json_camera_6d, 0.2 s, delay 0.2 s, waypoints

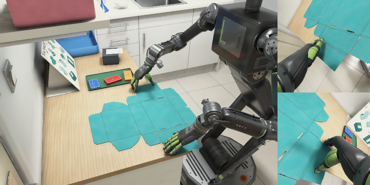R 29 -32 1352, 15 77 62, -94 30 -15, 96, tips 15 -12 123, 21 104 125, 4 105 125, -13 107 122, -28 104 102. L 217 235 989, 24 80 54, 96 -12 -25, 29, tips 56 -104 74, 27 -144 97, 5 -152 104, -18 -145 97, -40 -122 87. Base. Camera 1589, -3 -81 -59
{"right": {"position": [0.029, -0.032, 1.352], "rotation": [0.302, 0.562, -0.770, -0.942, 0.302, -0.149], "gripper": 0.096, "thumb": [0.015, -0.012, 0.123], "index": [0.021, 0.104, 0.125], "middle": [0.004, 0.105, 0.125], "ring": [-0.013, 0.107, 0.122], "little": [-0.028, 0.104, 0.102]}, "left": {"position": [0.217, 0.235, 0.989], "rotation": [0.135, -0.583, 0.801, 0.961, -0.122, -0.250], "gripper": 0.029, "thumb": [0.056, -0.104, 0.074], "index": [0.027, -0.144, 0.097], "middle": [0.005, -0.152, 0.104], "ring": [-0.018, -0.145, 0.097], "little": [-0.040, -0.122, 0.087]}, "base": [0.000, 0.000, 0.000]}

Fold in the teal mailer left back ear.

{"right": {"position": [0.048, -0.039, 1.310], "rotation": [0.318, 0.560, -0.765, -0.936, 0.312, -0.161], "gripper": 0.096, "thumb": [0.015, -0.012, 0.123], "index": [0.021, 0.106, 0.124], "middle": [0.004, 0.106, 0.125], "ring": [-0.013, 0.107, 0.122], "little": [-0.028, 0.104, 0.102]}, "left": {"position": [0.187, 0.217, 0.963], "rotation": [0.194, -0.574, 0.796, 0.967, -0.024, -0.253], "gripper": 0.029, "thumb": [0.055, -0.104, 0.074], "index": [0.027, -0.143, 0.097], "middle": [0.005, -0.153, 0.103], "ring": [-0.017, -0.145, 0.098], "little": [-0.040, -0.124, 0.084]}, "base": [0.000, 0.000, -0.001]}
